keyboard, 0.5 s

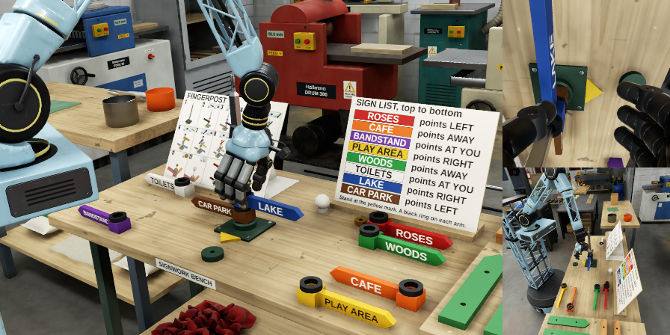R -54 563 1332, -19 97 13, -61 -1 -80, 71, tips 0 -47 176, 30 43 178, 0 47 178, -30 47 178. Base. Camera 711, -3 36 93, 100 7 0

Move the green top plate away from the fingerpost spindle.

> a66 f58 s44 k5 l8 z13 thumb 0 -2 0 index 0 3 0 ring 0 1 0
